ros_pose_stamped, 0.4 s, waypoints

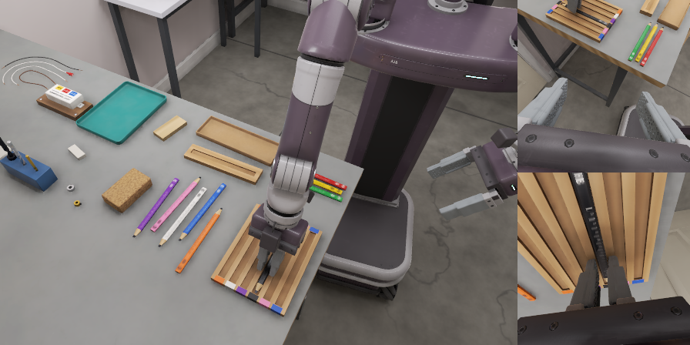R 577 -246 830, 33 -6 -94, 18 98 0, 16. L 387 40 946, 20 -70 -68, -98 -20 -8, 94. Camera 899 -180 1522, -61 -17 -78, -29 96 1
right_pose: {position: {x: 0.5770, y: -0.2465, z: 0.8303}, orientation: {x: 0.089, y: 0.982, z: -0.016, w: 0.168}}
right_gripper: {position: 0.0160}
left_pose: {position: {x: 0.3873, y: 0.0398, z: 0.9460}, orientation: {x: 0.701, y: -0.591, z: 0.333, w: 0.222}}
left_gripper: {position: 0.0940}

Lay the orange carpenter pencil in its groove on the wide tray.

right_pose: {position: {x: 0.5688, y: -0.2783, z: 0.8687}, orientation: {x: 0.089, y: 0.985, z: -0.015, w: 0.149}}
left_pose: {position: {x: 0.3871, y: 0.0399, z: 0.9461}, orientation: {x: 0.700, y: -0.591, z: 0.333, w: 0.221}}
